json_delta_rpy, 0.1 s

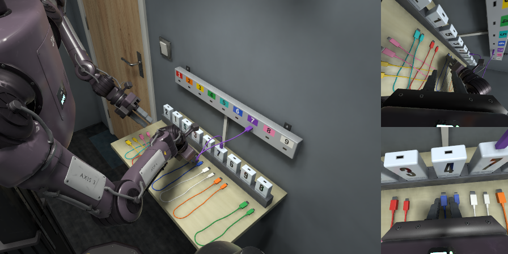R 484 146 16, 46 21 -86, 41 -91 0, 23. L 325 256 149, 65 -38 -66, 48 -47 74, 36. Base. Camera 283 -579 796, 20 75 -63, 97 -25 0

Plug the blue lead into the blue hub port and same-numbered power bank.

{"right": {"grip": 0.00}}
